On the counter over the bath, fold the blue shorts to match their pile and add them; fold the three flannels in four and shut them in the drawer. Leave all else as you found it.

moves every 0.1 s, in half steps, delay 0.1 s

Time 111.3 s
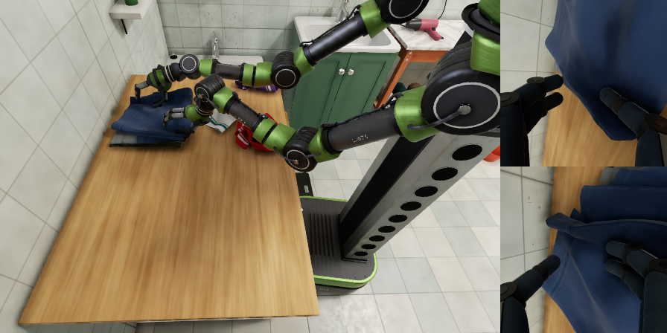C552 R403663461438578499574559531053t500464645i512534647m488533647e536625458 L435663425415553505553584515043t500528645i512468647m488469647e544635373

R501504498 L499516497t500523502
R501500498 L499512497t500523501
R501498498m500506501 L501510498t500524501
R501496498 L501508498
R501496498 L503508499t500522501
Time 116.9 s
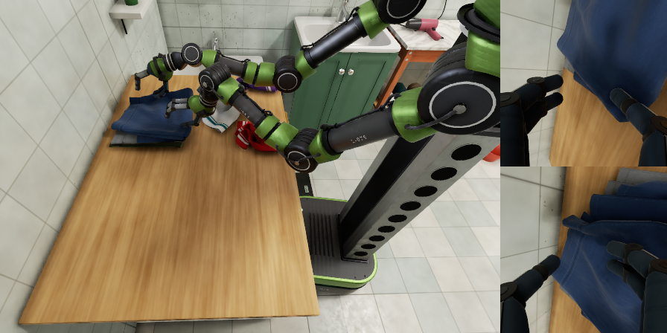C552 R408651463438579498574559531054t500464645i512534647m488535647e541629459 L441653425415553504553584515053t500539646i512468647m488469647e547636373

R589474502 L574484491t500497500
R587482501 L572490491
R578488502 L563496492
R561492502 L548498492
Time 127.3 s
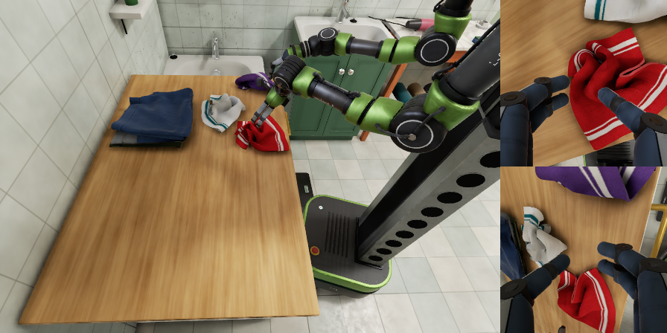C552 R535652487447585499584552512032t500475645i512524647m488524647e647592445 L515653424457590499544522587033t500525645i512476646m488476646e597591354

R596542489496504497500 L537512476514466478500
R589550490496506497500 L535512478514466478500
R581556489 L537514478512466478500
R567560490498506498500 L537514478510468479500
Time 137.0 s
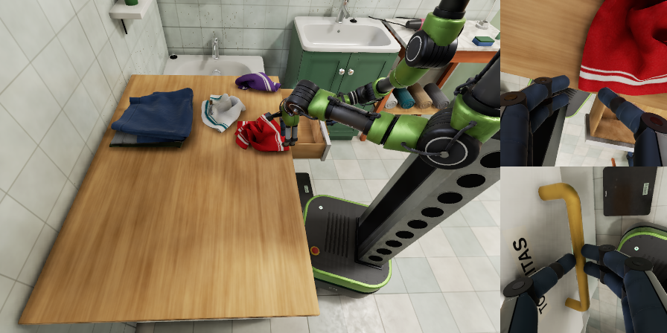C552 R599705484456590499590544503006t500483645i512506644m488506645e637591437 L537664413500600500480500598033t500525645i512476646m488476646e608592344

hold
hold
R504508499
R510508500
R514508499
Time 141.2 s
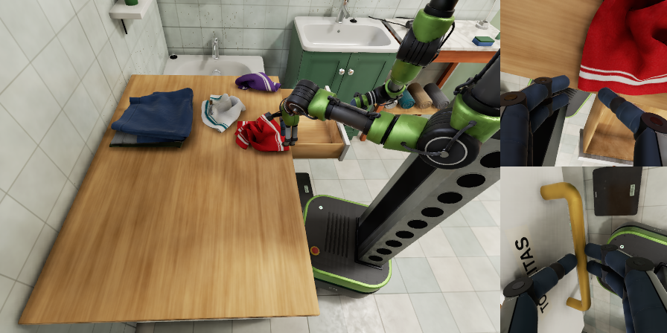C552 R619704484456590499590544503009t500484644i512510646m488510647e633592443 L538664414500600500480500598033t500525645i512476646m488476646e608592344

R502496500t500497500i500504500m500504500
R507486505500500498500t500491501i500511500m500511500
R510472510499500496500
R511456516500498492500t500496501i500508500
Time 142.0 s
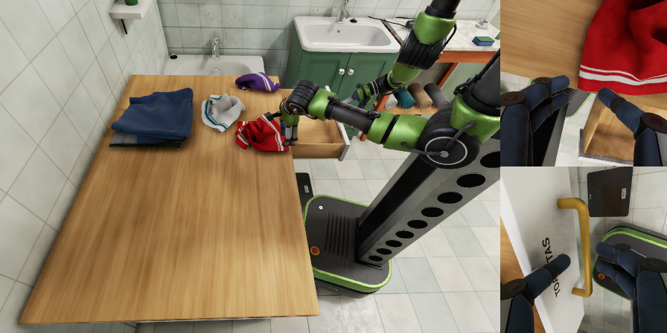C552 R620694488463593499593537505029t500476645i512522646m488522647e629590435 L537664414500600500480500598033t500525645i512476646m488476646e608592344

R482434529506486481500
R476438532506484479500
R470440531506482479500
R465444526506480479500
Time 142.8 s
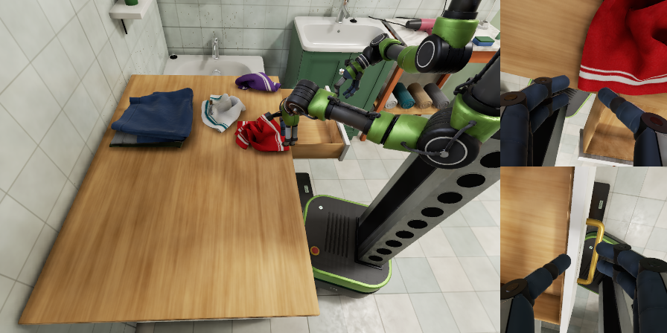C552 R611674497487599499595513529029t500477645i512522646m488523647e638588423 L537664414500600500480500598033t500525645i512476646m488476646e608592344

R428458481504466489500
R421462475504466491500
R416464470504466491500
R413468465501464492500
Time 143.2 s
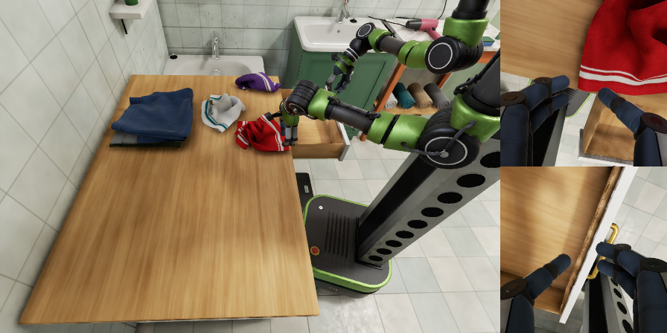C552 R598667494495600500588505547029t500477645i512522646m488523647e647588425 L537664413500600500480500598033t500525645i512476646m488476646e608592344

R411470463501464494500
R410476461499464496500
R408478460499464496500
R408484460498464498500
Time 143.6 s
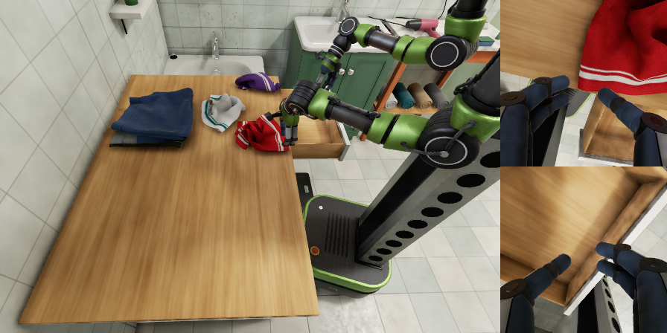C552 R583662488499600500576500565029t500477645i512522646m488523647e652589434 L537664414500600500480500598033t500525645i512476646m488476646e608592344

R407488462498464498500
R410494461498464500500
R412498461500464502500
R416502462500464502500
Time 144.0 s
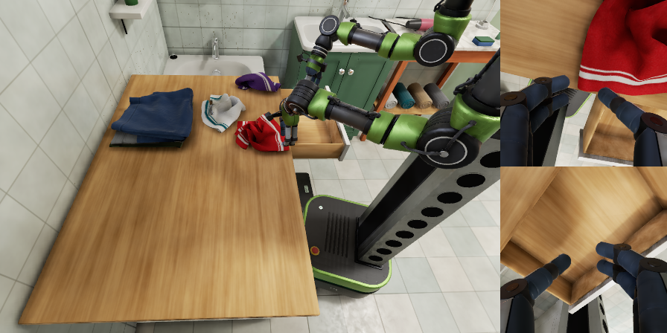C552 R567660482502600500560499580029t500477645i512522646m488523647e647592444 L537664414500600500480500598033t500525645i512476646m488476646e608592344

R418502462500466502500
R418504460498468502500
R420506461498468502500
R422508461498470502500
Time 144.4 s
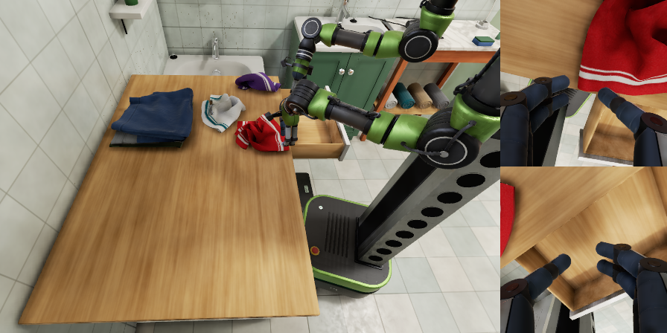C552 R552661475501600500543500590029t500477645i512522646m488523647e637592452 L537664414500600500480500598033t500525645i512476646m488476646e608592344

R426510462500470500500
R429510464500472500500
R435512466500474500500
R439512466500476502500
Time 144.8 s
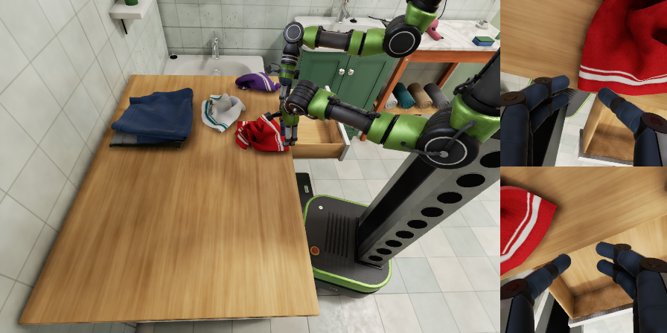C552 R539663469501600500526500596029t500477645i512522646m488523647e624591456 L537664414500600500480500598033t500525645i512476646m488476646e608592344

R443514469500478502500
R447514470500480502500
R452512475500482500500
R469508482500488500500
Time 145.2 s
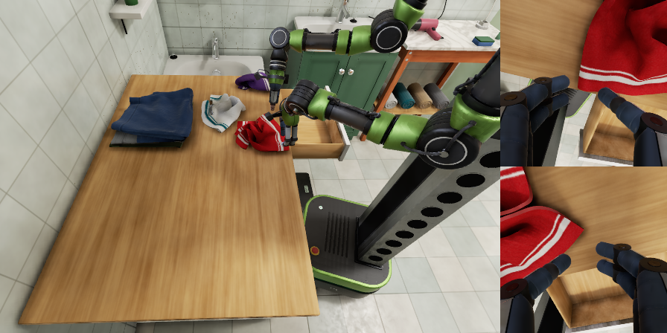C552 R529666464501600500514500599029t500477645i512522646m488523647e613589459 L537664414500600500480500598033t500525645i512476646m488476646e608592344

hold
hold
R500498498
hold
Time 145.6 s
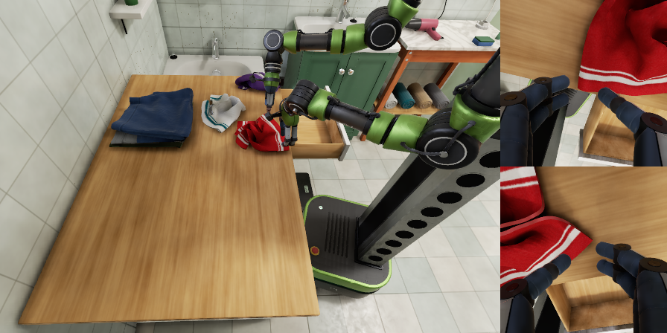C552 R526667463501600500510500600029t500477645i512522646m488523647e607587459 L537664413500600500480500598033t500525645i512476646m488476646e608592344

hold
R500502500498494502500 L502504500
R498506498498486502500 L502508500
R498510498500480500500 L504512501500502500500
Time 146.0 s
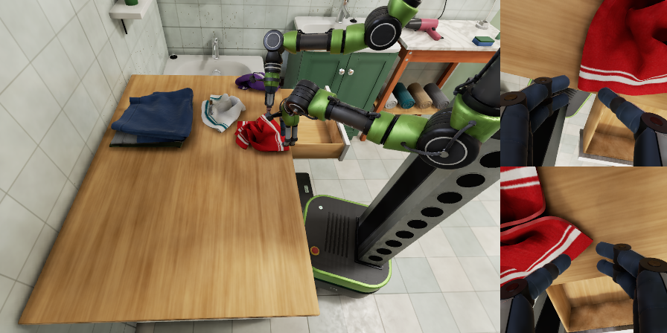C552 R525667462501600500508500600029t500477645i512522646m488523647e607587459 L538664414500600500480500598033t500525645i512476646m488476646e608592344

R499512496500476500500 L504514501
R497512495500472500500 L506518503502504500500
R495514495500468502500 L507522503
R495516493500466500500 L507526503500504502500
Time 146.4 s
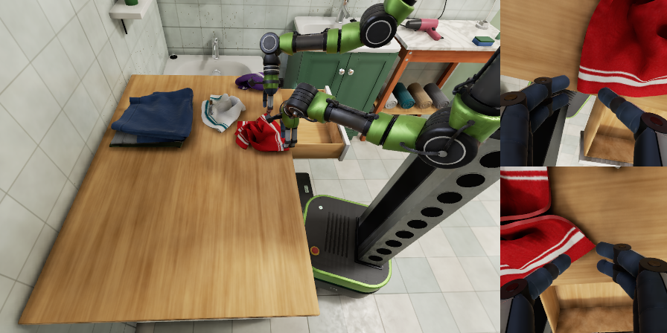C552 R525669462500600500493500600029t500477645i512522646m488523647e603585460 L538667414500600500482500598033t500525645i512476646m488476646e608592344

R495516493500466500500 L506526503500504502500
R497516493500466500500 L506526503
R497516493500466502500 L506524503502504500500
R497516493500468502500 L508524501
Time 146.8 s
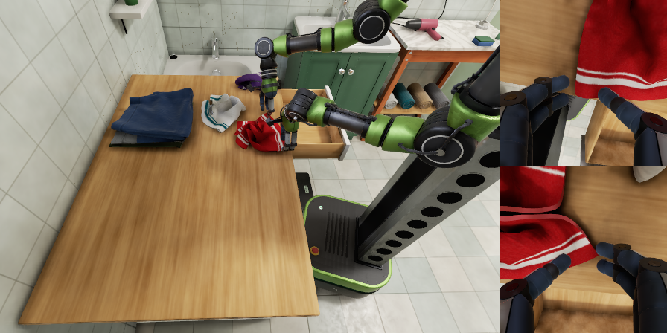C552 R524672461500600500473501596029t500477645i512522646m488523647e597582461 L539672415500600500483500599033t500525645i512476646m488476646e607592345

R497514493500470502500 L506520501
R497510495500476500500 L506516501500502500500
R499508496500480500500 L504512503
L504508501
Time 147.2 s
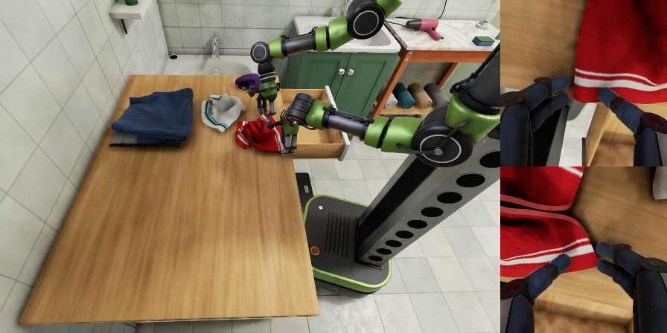C552 R523675460500600499457500591029t500477645i512522646m488523647e591579461 L540675415500600500485499599033t500525645i512476646m488476646e606592345

R502502498500494500500
hold
hold
hold
hold
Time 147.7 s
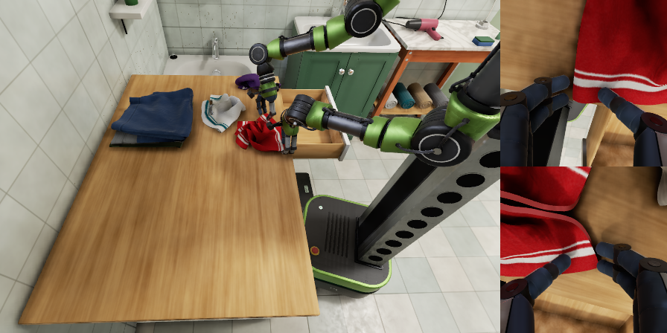C552 R523676460500600499454501589029t500477645i512522646m488523647e589578461 L540676415500600500485500599033t500525645i512476646m488476646e606592346

hold
L502500500
Lt500501500
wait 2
L502500500
R502500498 L502502500
R502502500
L502504500
R502502500
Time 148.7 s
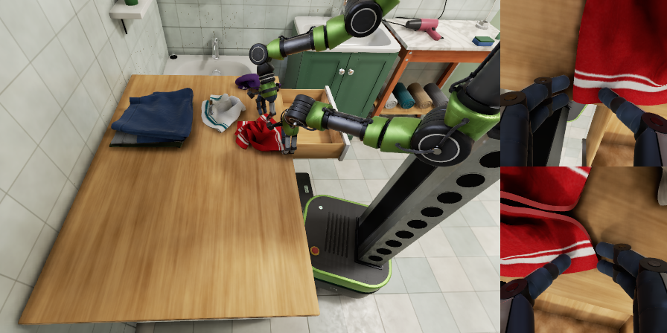C552 R523676460500600499454501589029t500477645i512522646m488523647e589578461 L540676415500600500485500599033t500526645i512476646m488476646e606592346

R502504498
R502504498 Lt500500501
R500504498
L502502498t500501501
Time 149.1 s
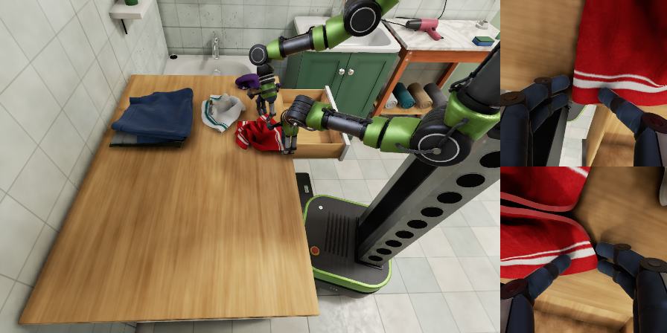C552 R522677460500600499454500589029t500477645i512522646m488523647e588577461 L540676415500600501485499599033t500525645i512476646m488476646e606592346

R502502498
R502502500
R502502500 L502504498
Rt500499501
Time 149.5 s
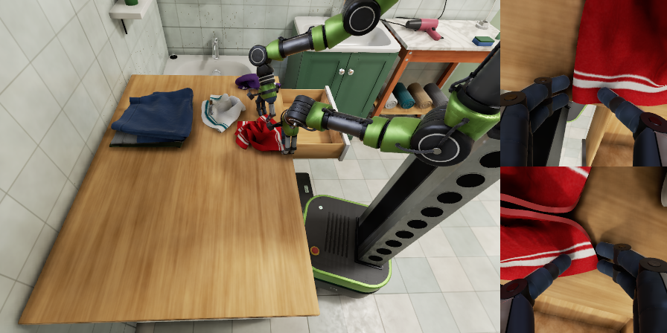C552 R522677460500600499454501589029t500477645i512522646m488523647e587577461 L540676415500600501485499599032t500525646i512476646m488476646e606592346

hold
hold
Rt500505500i500495500m500495500 Lt500495500i500505500m500505500
L502502498
Rt500505500m500495500 Lt500494500m500505500
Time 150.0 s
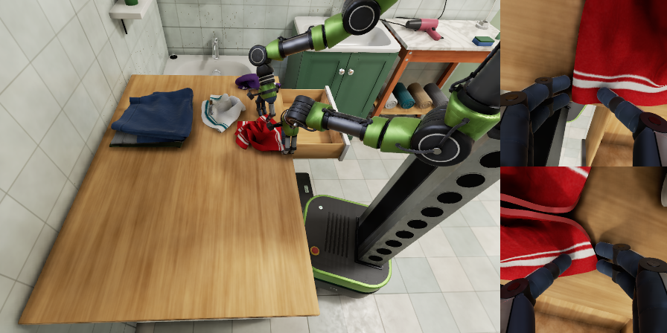C552 R522677460500600499454501589025t500478646i512520646m488521647e587577461 L540677416500600501485499599029t500524646i512478646m488478647e606592346

Rt500505500i500495500m500495500 Lt500494500i500505500m500505500
Rt500505500i500495500m500495500 Lt500494500i500505500m500505500
Rt500505500m500495500 Lt500494500m500505500
Rt500505500i500495500m500495500 Lt500494500i500505500m500505500
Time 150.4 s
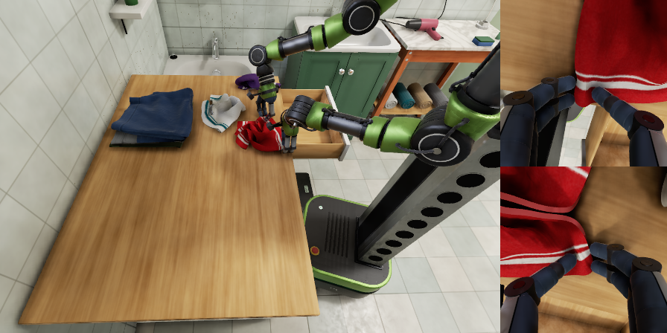C552 R522677460500600499454501589014t500484645i512515647m488515647e587577461 L540676416500600501485499599017t500518646i512483646m488483647e606592346

R502500500t500505500i500495500m500495500 Lt500494500i500505500m500505500
Rt500505500i500495500m500495500 Lt500494499i500505500m500505500
Rt500500499i500495500m500494500 Lt500499499i500505500m500505500
Rt500499500i500495500m500494500 Li500505500m500505500
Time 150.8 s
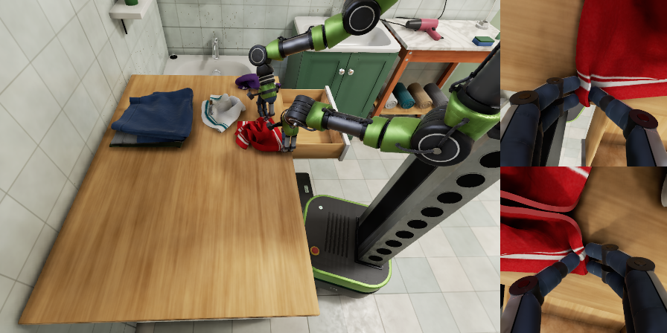C552 R522677460500600499454501589006t500487646i512510647m488509647e587577461 L540676416500600501485499599008t500513646i512488647m488489647e606592346

Ri500495500m500494500 Li500506500m500506500
Ri500495500m500494500 Li500506500m500506500
Ri500494500 L502502498i500506499m500507499
Rt500505498i500496498m500496498 Lt500499500i500507499m500508499
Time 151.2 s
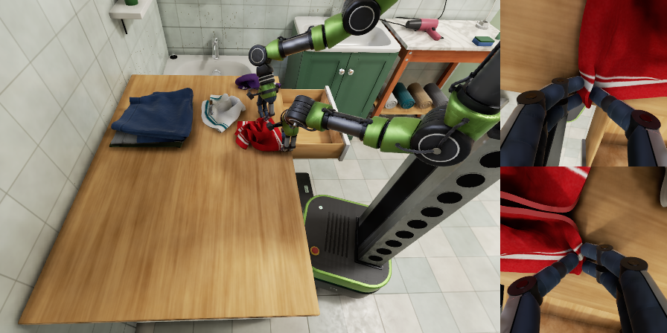C552 R522677460500600499454501589002t500485646i512505647m488504648e587577461 L540677415500600501485499599006t500515646i512492648m488492648e606592346

Rt500514494i500490495m500489494 Lt500496499i500505498m500506498
Rt500523489i500484491m500483490 Lt500487494i500511494m500511494
Rt500525487i500482490m500480489 Lt500478490i500517491m500517491
Rt500524488 Lt500476488i500519490m500518490
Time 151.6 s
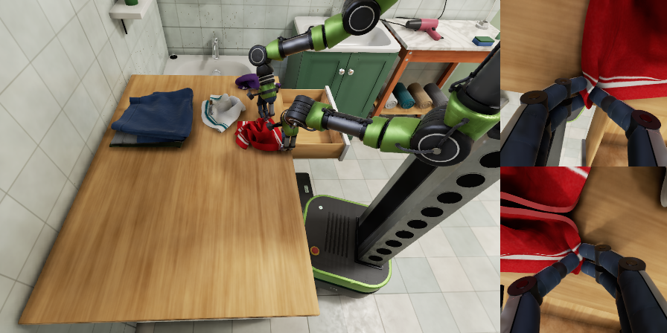C552 R522677460500600499454501589000t500487645i512503646m488503647e587577461 L540677415500600501485499599001t500514645i512496647m488497647e606592346

hold
Rm500481490
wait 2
R504494499502502500500 L501498496
R505488497502506500500 L499494494498500500500
R507482495502510500500 L500486492
R507476495502512502500 L498480491
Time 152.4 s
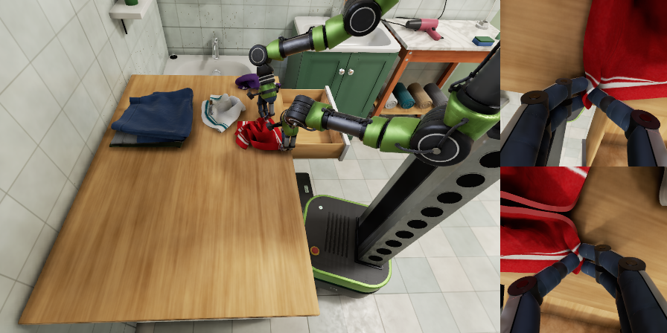C552 R522676460500600500455500589000t500487645i512503646m488503647e589578461 L539676415500600500485500599000t500513644i512496646m488497646e606592346

R507472495502516502500 L496474489500498500500
R509468494500518502500 L494470489
R510464492500520502500 L492466486500498500500
R510460490500522502500 L490462486
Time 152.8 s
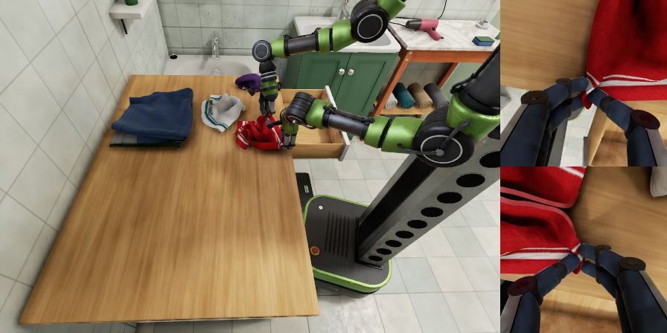C552 R523672459499600501463499593000t500487645i512503646m488503647e596582460 L539673414500600500485500599000t500513644i512497646m488497646e607592345

R510456490500524502500 L491456484500498500500
R511452486500526502500 L492452480
R511446484500528502500 L490446476498496500500
R512442480499528504500 L489442473
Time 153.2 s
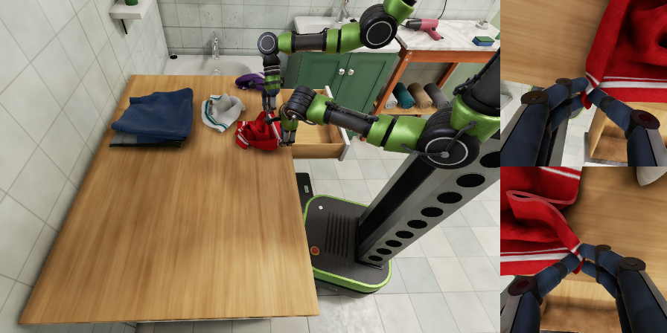C552 R525665457498600501476499597000t500487645i512503646m488503647e604586458 L537666411500600500484500599000t500513644i512497646m488497646e609592344

R510440479499526504500 L487440473500496500500
R510440478497524504500 L487438471500496500500
R507438475497524504500 L487438471500496502500
R507438473497522506500 L485436469
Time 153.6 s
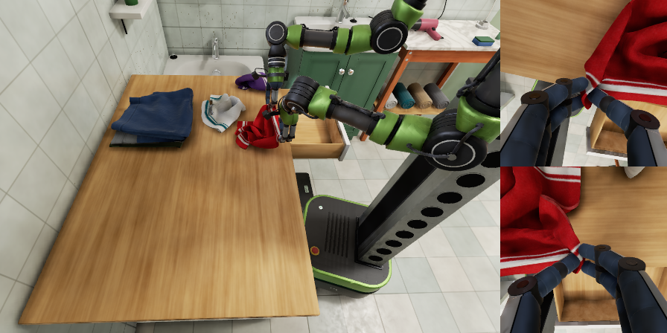C552 R526655454496600501492499600000t500487645i512503646m488503647e612588456 L535656407500600500482500598000t500513644i512497646m488497646e610592343

R506436469499522506500 L486438467499496504500
R506438467499520506500 L486438465499496504500
R504438468499520506500 L488438465499496506500
R504440468499518506500 L486438465
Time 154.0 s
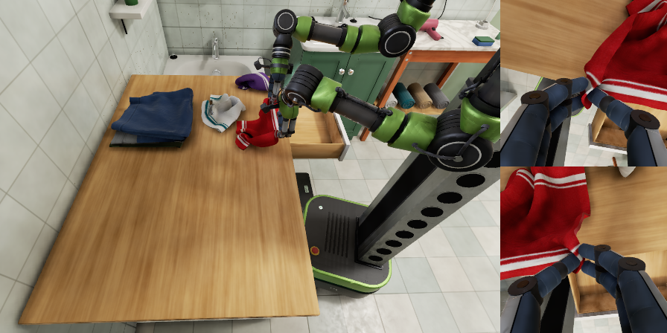C552 R527644449493600500505500600000t500487645i512503646m488503647e617590454 L532645401498600500479500598000t500513644i512497646m488497646e612592342

R504442468497516506500 L488440465499498506500
R504444468497516506500 L488442465499498506500
R504446468497514506500 L492446466499498506500
R504446468499514506500 L496448469499498506500
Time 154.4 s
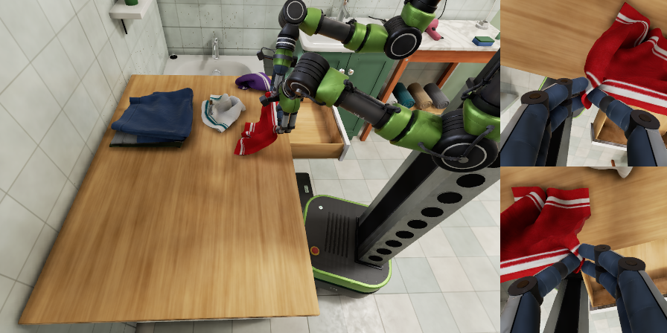C552 R527634443490599500515502599000t500487645i512503646m488503647e621591453 L529635395495600500478499598000t500513644i512497646m488497646e613592342

R506450471499512506500 L500452469499498506500
R507454471499512506500 L503454472499498506500
R511458474497510506500 L507458473499500506500
R515462476497508506500 L513462476499500506500
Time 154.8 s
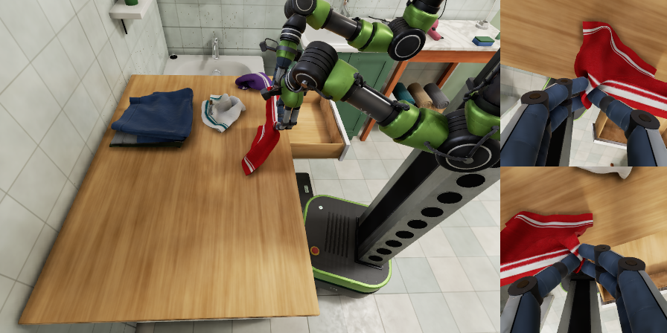C552 R527626438486599500522503597000t500487645i512503646m488503647e623591452 L528626390492600499477499597000t500513644i512497646m488497646e615592342

R516468481499506504500 L516468481501500506500
R517474483499504504500 L519472483501500506500
R517480485500504502500 L519478487
R516482489 L516482489499500504500
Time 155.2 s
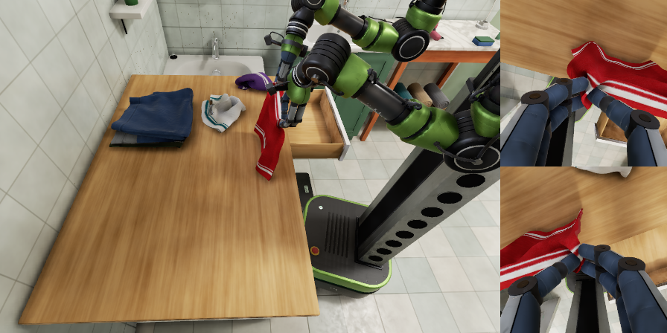C552 R529620434484599500526504596000t500487645i512502646m488503647e626591451 L530620386488599500477498597000t500513644i512497646m488497646e618591341

R511488494500502502500
hold
L502498498
hold
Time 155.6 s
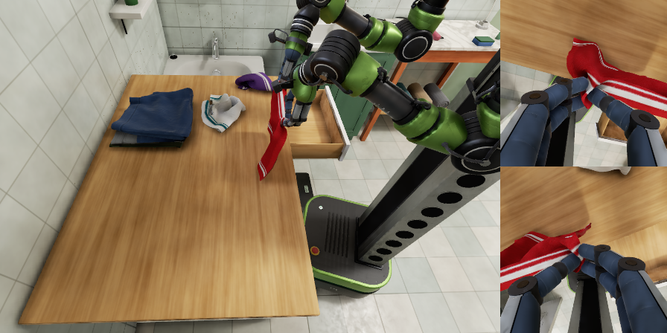C552 R531618433483598500528505596000t500487645i512502646m488503647e628592451 L532618385486599499477498597000t500512644i512497646m488497646e620591340

hold
hold
hold
hold
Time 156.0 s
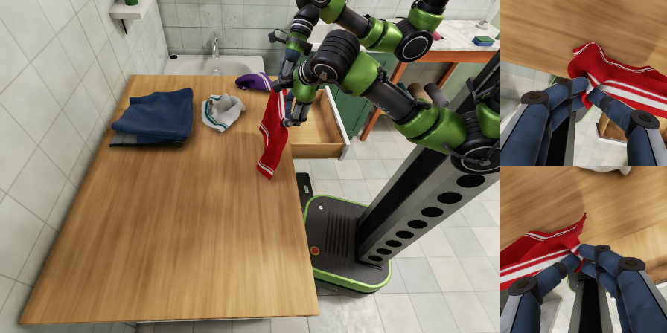C552 R531618433482598500528505596000t500487645i512502646m488503647e628592451 L532618385486599499477498597000t500512644i512497646m488497646e620591340

L502498500
hold
hold
hold
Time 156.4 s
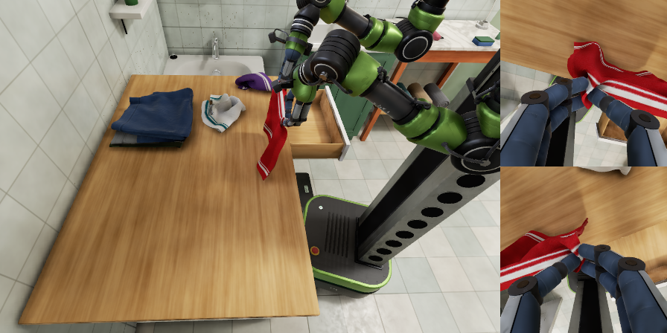C552 R531618433482598500528505596000t500487645i512502646m488503647e628592451 L532618385486599499477498597000t500512644i512497646m488497646e620591340

hold
hold
hold
hold
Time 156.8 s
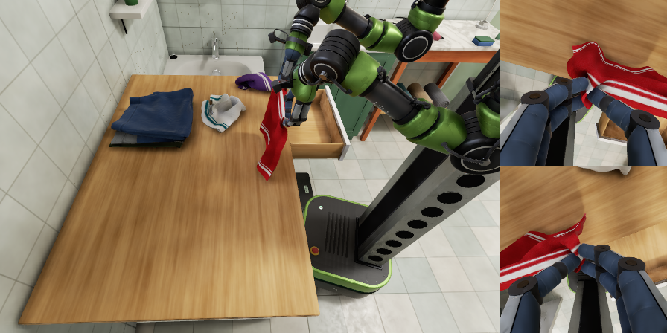C552 R531618433482598500528505596000t500487645i512502646m488503647e628592451 L532618385487599499477498597000t500512644i512497646m488497646e620591340

hold
hold
hold
hold
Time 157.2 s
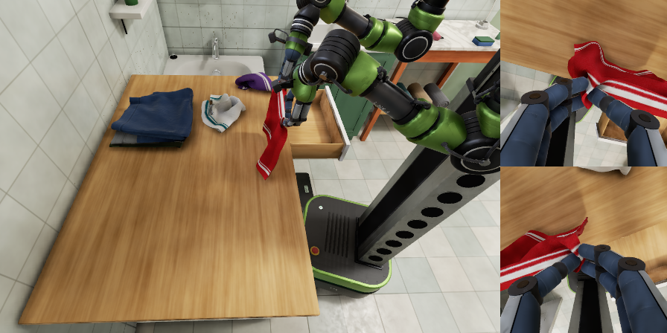C552 R531618433482598500528505596000t500487645i512503646m488503647e628592451 L532618385486599499477498597000t500512644i512497646m488497646e620591340

hold
hold
hold
hold
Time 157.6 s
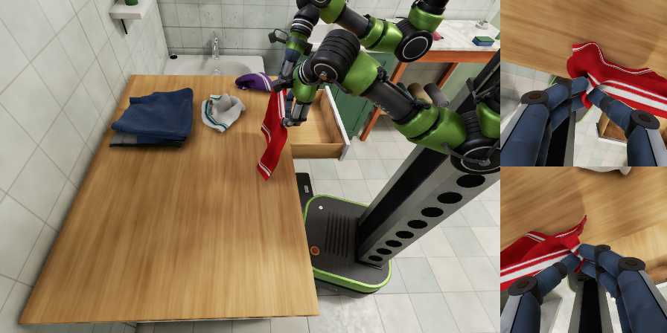C552 R531618433482598500528505596000t500487645i512502646m488503647e628592451 L532618385487599499477498597000t500512644i512497646m488497646e620591340

hold
hold
hold
hold
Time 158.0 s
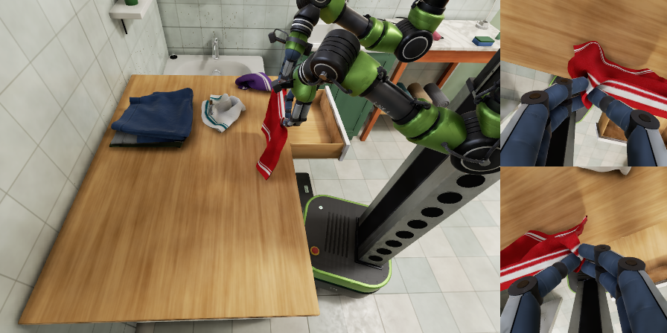C552 R531618433482598500528505596000t500487645i512502646m488503647e628592451 L532618385487599499477498597000t500512644i512497646m488497646e620591340

hold
hold
hold
hold
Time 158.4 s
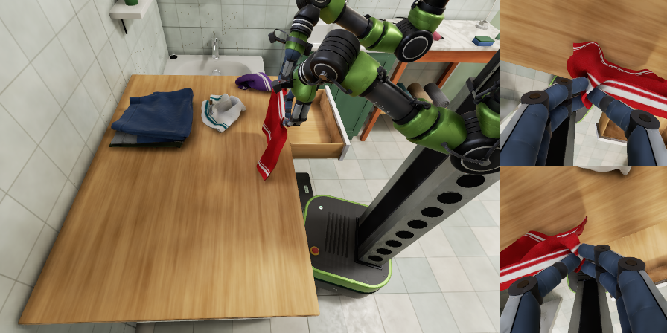C552 R531618433482598500528505596000t500487645i512502646m488503647e628592451 L532618385487599499477498597000t500512644i512497646m488497646e620591340

hold
hold
hold
hold
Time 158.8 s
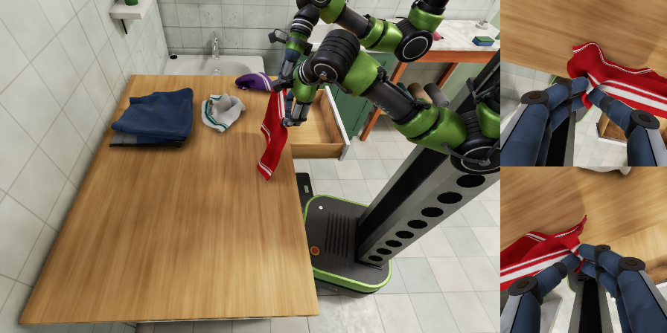C552 R531618433482598500528505596000t500487645i512502646m488503647e628592451 L532618385487599499477498597000t500512644i512497646m488497646e620591340

hold
hold
hold
hold
